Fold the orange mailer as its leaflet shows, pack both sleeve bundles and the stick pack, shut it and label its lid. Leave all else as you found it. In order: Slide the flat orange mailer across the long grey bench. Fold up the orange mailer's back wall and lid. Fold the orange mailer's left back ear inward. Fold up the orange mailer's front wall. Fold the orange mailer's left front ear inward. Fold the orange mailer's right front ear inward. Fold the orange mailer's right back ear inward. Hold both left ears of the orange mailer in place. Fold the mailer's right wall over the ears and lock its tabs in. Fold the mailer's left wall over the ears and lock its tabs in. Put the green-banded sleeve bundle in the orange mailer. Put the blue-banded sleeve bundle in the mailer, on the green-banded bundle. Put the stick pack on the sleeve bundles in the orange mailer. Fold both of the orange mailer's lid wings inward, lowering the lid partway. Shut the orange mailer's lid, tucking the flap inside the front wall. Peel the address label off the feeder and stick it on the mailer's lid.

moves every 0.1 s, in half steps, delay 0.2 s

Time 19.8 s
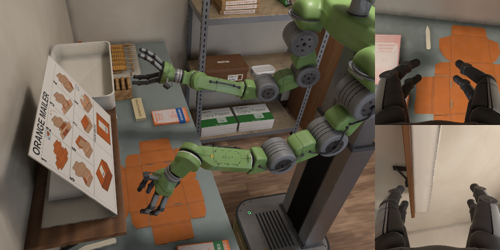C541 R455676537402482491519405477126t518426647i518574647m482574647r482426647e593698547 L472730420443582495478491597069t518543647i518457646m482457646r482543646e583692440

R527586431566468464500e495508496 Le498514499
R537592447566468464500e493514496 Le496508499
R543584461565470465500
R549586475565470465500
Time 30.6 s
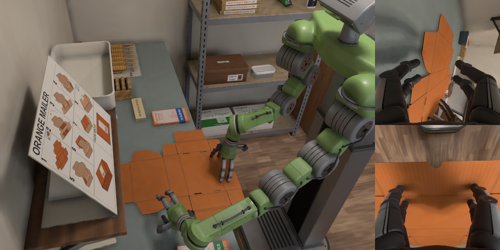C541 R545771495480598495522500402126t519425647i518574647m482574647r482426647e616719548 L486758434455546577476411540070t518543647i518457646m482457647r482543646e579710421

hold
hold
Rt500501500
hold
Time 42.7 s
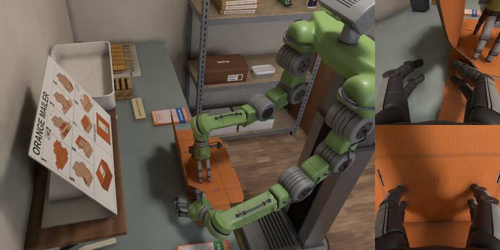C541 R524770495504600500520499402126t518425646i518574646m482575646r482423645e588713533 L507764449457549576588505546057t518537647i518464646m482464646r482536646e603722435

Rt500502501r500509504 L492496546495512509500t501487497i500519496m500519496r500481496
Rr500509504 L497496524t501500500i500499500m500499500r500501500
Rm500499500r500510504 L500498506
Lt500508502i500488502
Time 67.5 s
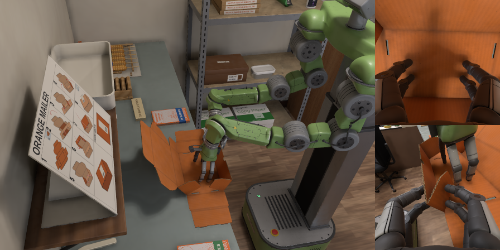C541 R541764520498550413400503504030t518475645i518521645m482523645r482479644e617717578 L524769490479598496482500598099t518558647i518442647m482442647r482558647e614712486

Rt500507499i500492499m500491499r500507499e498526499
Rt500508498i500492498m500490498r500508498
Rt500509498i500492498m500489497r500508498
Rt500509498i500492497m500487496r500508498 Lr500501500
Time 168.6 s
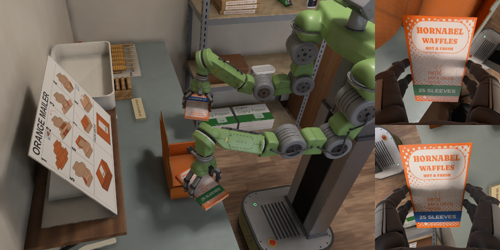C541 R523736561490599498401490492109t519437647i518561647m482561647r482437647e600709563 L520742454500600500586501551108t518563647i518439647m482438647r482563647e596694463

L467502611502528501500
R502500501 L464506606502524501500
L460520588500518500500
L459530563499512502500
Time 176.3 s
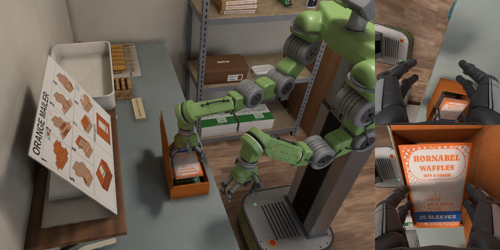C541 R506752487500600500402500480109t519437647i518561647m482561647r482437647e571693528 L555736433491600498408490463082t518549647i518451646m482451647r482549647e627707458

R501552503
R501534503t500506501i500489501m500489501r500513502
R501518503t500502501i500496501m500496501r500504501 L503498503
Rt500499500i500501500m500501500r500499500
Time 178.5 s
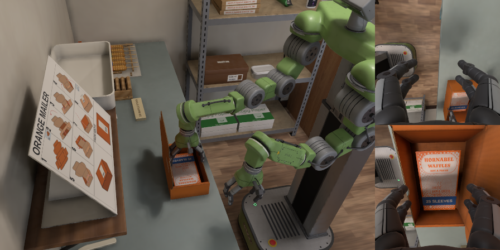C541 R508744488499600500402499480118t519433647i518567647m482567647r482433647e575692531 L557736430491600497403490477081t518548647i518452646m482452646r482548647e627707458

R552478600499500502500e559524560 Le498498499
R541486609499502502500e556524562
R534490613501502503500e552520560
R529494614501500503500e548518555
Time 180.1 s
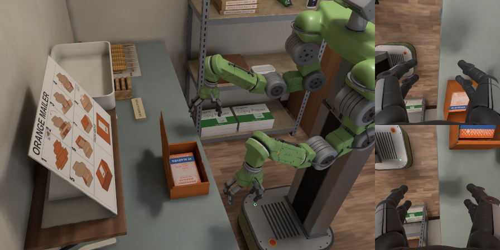C541 R529736551490599497403490480118t519433647i518567647m482567647r482433647e606703561 L557736430491600497403490477081t518548647i518452646m482452646r482548647e627707458

B518470499
B524460498
R492506512 B530451498
B533445497
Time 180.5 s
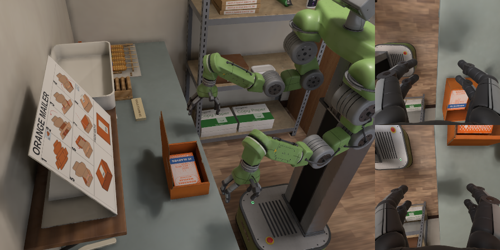C541 R523736557489599498403489480118t519433647i518567647m482567647r482433647e598703570 L551736436490599498403490477081t518548647i518452646m482452646r482548647e619707467

B534443498
B532445498
B530450498
B526457498
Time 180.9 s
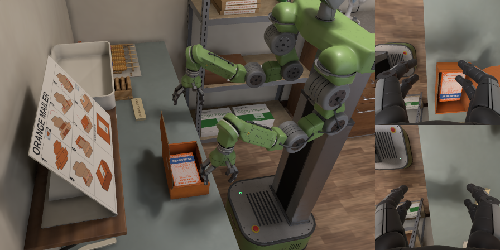C541 R502737580490599497402490481118t519433647i518567647m482567647r482433647e580703589 L529736459491600497403490478081t518548647i518452646m482452646r482548647e600707486

B520467498
R506496495502500501500 B513478499
R506496493 B505490499
hold
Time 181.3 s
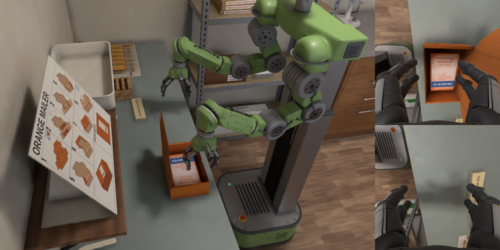C541 R491737593490599497402490482118t519433647i518567647m482567647r482433647e569703602 L518736472491600497403490479081t518548647i518452646m482452646r482548647e589707499

hold
hold
hold
hold
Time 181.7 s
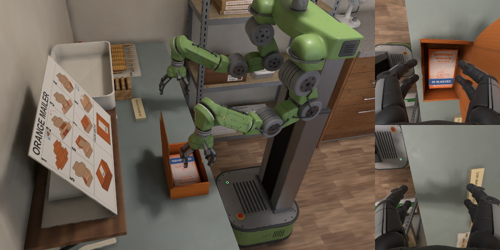C541 R492736593490599498402489482118t519433647i518567647m482567647r482433647e569703602 L518736472490599498403490479081t518548647i518452646m482452646r482548647e588707499

hold
hold
hold
hold
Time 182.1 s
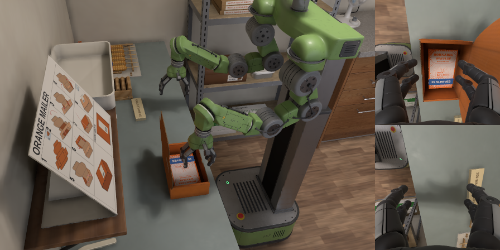C541 R490737594490599498402490482118t519433647i518567647m482567647r482433647e568703602 L517736472491600497403490479081t518548647i518452646m482452646r482548647e588707499

hold
R480500503501498498500t500501500m500499500r500501500
R461502505501498496500t500505501i500494502m500493502r500507502e451502498
R446502507501498496500t500502500i500499500m500498500r500502500
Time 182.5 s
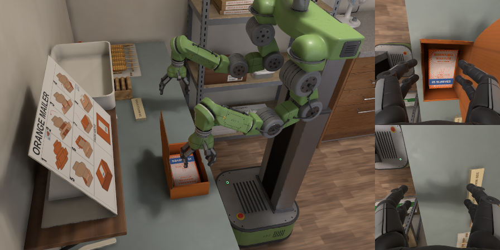C541 R491736593490599498402490482118t519433647i518567647m482567647r482433647e567702602 L517736472490600497403490479081t518548647i518452646m482452646r482548647e588707499

R444504506501498498500t500504499i500497499m500496499r500504499
R442502506501498498500r500502499
R442506506501498498500t500505499i500495499m500497499r500504499
R438508506501498498500t500503500m500495500r500505500
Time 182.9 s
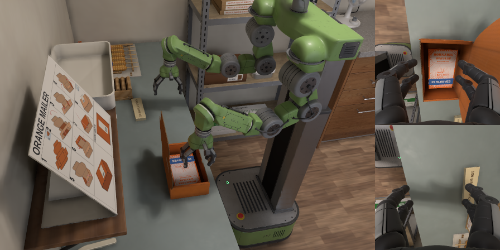C541 R480737595493600498402493480111t519437647i518563647m482562647r482438647e554702602 L517736472490600497403490479081t518548647i518452646m482452646r482548647e588707499

R433512507501496498500t500505500i500495500m500494500r500505500
R429516508501496498500t500505500i500495500m500494500r500506500
R428518510502498499500t500505500i500494500m500495500r500506500
R426526509502498499500t500508500i500494500m500494500r500506500
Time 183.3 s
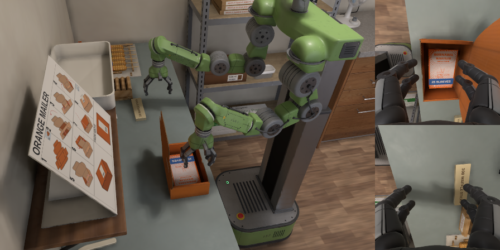C541 R466739596497600499403496478101t519442647i518558646m482556646r482443646e540699602 L517736472490599497403490479081t518548647i518452646m482452646r482548647e588707499

R424538509502498499500t500508500i500494500m500494500r500506500
R422560508501498498500i500494500m500494500r500505500
R427574506500498500500t500499500i500495500
R455554505t500499500
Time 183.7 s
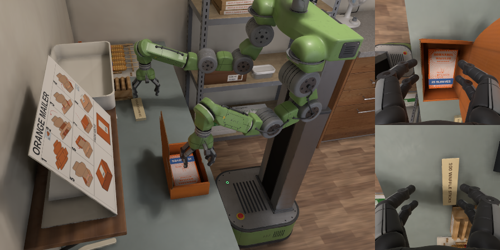C541 R451746598500600500403500477085t519451646i518551646m482550646r482450646e525695602 L517736472490599497403490479081t518548647i518452646m482452646r482548647e588707499

R483522501t500501500
Rt500501500i500495500m500496500r500505500
R504498499t500505500i500489500m500490500r500510500
Rt500501500i500498500m500499500r500502500
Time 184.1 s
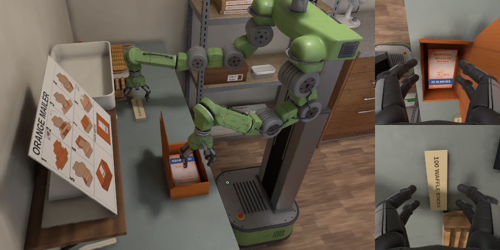C541 R442755599501600500403500476081t519451646i518548646m482547646r482452646e520695602 L517736472491600497403490479081t518548647i518452646m482452646r482548647e588707499

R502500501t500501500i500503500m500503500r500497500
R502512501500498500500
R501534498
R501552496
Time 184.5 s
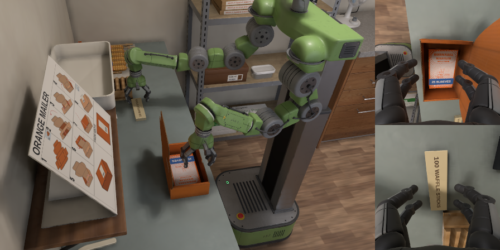C541 R443755599500600500403500476075t519453647i518544646m482545646r482456646e520695602 L517736472490600497403490479081t518548647i518452646m482452646r482548647e588707499

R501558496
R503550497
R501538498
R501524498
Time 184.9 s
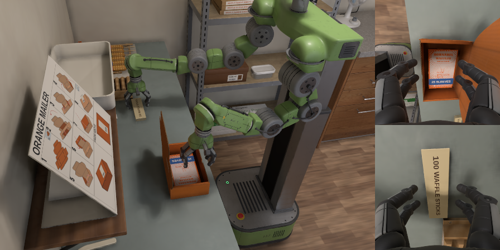C541 R442766598500600500403500475077t519453647i518546646m482546646r482454646e519698601 L517736472490600497403490479081t518548647i518452646m482452646r482548647e588707499

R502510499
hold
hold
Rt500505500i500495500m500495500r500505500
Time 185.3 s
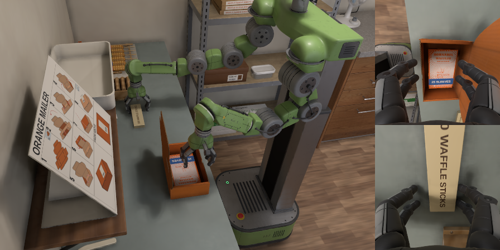C541 R442770598500600500403500475078t519453647i518547646m482547646r482454646e519699601 L517736472490600497403490479081t518548647i518452646m482452646r482548647e588707499

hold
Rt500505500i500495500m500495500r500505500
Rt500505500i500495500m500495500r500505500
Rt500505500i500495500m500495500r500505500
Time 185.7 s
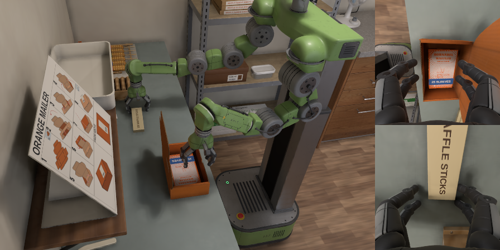C541 R442770598500600500403500475070t519457647i518543646m482543646r482457646e519699601 L517736472490600497403490479081t518548647i518452646m482452646r482548647e588707499

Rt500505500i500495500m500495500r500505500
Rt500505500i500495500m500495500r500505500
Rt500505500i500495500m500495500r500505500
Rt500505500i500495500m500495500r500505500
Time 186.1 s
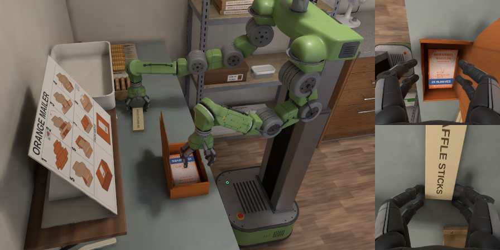C541 R442770598500600500403500475060t519463647i518539646m482538646r482463646e519699601 L517736472490600497403490479081t518548647i518452646m482452646r482548647e588707499

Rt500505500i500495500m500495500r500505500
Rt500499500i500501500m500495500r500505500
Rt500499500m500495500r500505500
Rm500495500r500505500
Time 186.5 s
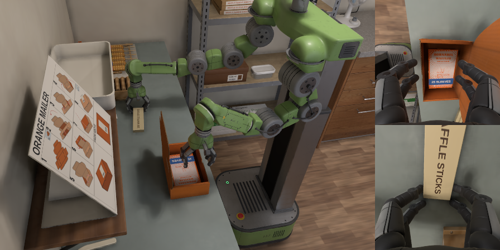C541 R442770598500600500403500475053t519467647i518536647m482532646r482468646e519699601 L517736472490600497403490479081t518548647i518452646m482452646r482548647e588707499

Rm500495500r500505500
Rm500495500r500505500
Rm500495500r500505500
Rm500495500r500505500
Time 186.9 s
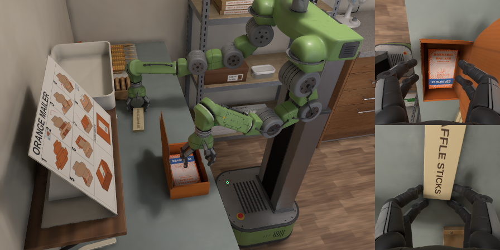C541 R442770598500600500403500475055t519466647i518537647m482526646r482474646e519699601 L517736472490600497403490479081t518548647i518452646m482452646r482548647e588707499

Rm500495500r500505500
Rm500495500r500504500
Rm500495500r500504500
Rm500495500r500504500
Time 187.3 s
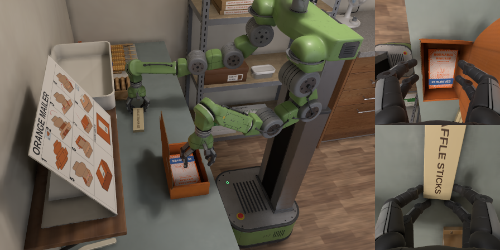C541 R442770598500600500403500475055t519466647i518537647m482521646r482479646e519699601 L517736472490600497403490479081t518548647i518452646m482452646r482548647e588707499

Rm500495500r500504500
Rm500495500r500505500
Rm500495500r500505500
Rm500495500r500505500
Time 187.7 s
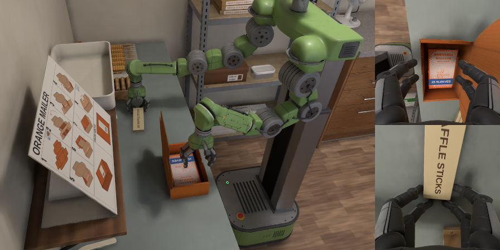C541 R442770598500600500403500475055t519466647i518537647m482515646r482484646e519699601 L517736472490600497403490479081t518548647i518452646m482452646r482548647e588707499

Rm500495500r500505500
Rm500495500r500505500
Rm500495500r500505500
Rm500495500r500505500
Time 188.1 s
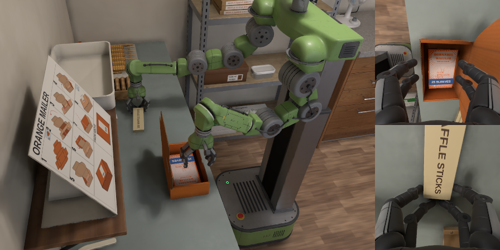C541 R442770598500600500403500475055t519466647i518537647m482509647r482489647e519699601 L517736472490600497403490479081t518548647i518452646m482452646r482548647e588707499

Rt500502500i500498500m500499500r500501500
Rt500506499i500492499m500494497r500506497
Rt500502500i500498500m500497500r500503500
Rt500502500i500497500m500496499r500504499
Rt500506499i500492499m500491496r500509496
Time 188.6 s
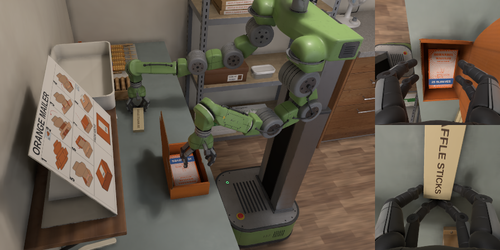C541 R442770598500600500403500475053t519467647i518536647m482506647r482493647e519699601 L517736472490600497403490479081t518548647i518452646m482452646r482548647e588707499

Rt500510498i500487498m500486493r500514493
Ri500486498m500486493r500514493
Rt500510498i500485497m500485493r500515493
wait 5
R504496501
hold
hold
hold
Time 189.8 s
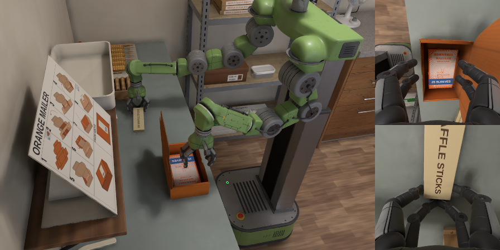C541 R442770598500600500403500475052t519468647i518535647m482506647r482493647e519699601 L517736472490600497403490479081t518548647i518452646m482452646r482548647e588707499

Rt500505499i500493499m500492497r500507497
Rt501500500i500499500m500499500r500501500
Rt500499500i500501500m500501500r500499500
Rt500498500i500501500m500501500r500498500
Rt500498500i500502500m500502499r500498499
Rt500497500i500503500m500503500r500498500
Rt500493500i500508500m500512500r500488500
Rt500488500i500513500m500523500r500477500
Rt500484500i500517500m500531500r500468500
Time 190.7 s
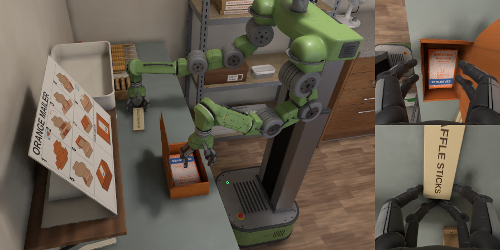C541 R442770598500600500403500475060t519463647i518539647m482510647r482489647e519699601 L517736472490600497403490479081t518548647i518452646m482452646r482548647e588707499

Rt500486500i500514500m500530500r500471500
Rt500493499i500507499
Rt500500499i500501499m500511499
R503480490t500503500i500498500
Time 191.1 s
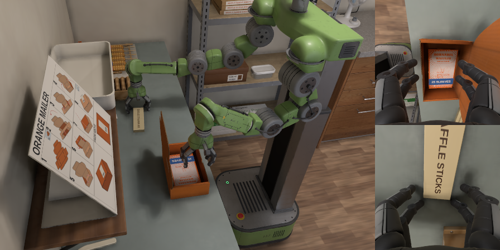C541 R442770598500600500403500475093t519447647i518556647m482543647r482457647e519699601 L517736472490600497403490479081t518548647i518452646m482452646r482548647e588707499

R506446473500504500500t500504500i500497500
R510434445500508500500t500504501i500496501
R513454414500512500500t500503500i500495500
R516480405501514498500i500495500
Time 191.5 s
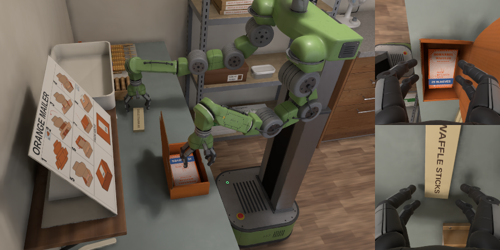C541 R443762592499600500403499478086t519451647i518553647m482547647r482453647e520697599 L517736472491600497403490479081t518548647i518452646m482452646r482548647e588707499

R512492418500512500500i500496500
R508496446500508500500i500497500
hold
R503498497
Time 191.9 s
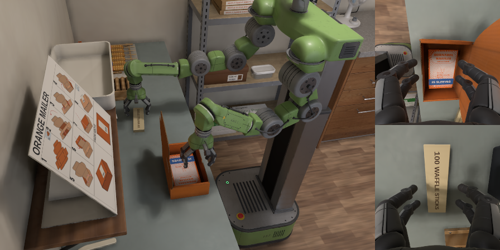C541 R445760576500600500401500485080t519453647i518548647m482547647r482453647e521695591 L517736472491600498403490479081t518548647i518452646m482452646r482548647e588707499

hold
hold
R502524499500502500500
R503550497500504500500
